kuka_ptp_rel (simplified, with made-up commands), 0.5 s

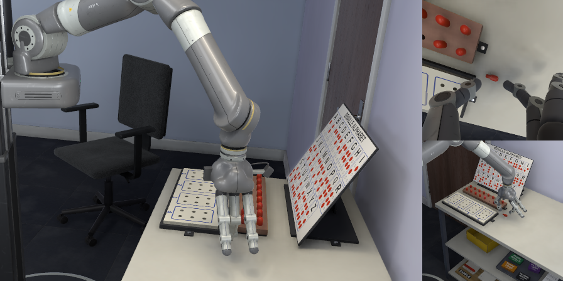R joints 34 61 -20 77 11 54 16, 510 -476 875, 0 0 -100, -3 -100 0, 46, tips 0 -36 176, 30 122 159, 0 33 178, -30 122 160. Torso joints 858. Camera 199 -1419 1426, 25 91 -32, 97 -24 7

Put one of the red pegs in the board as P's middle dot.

PTP_REL {A1 -2.03, A2 2.28, A3 -3.40, A4 -0.71, A5 4.65, A6 0.34, A7 13.56}
GRIP(46.9)
SET_ring({ring_x 0.0, ring_y 1.0, ring_z -0.9})
